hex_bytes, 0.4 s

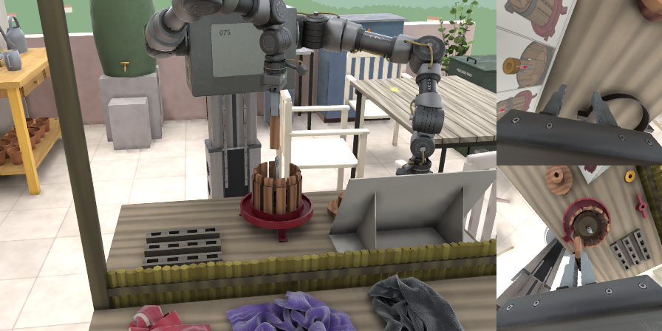R 75 440 1399, 0 100 0, -26 0 -97, 8. L 525 752 1367, 0 100 0, -34 0 94, 48. Base. Camera 802, -1 41 91, 100 2 0

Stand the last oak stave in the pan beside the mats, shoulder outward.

8F56FEBE07E7803917FFF8008008008008008008FD800800800
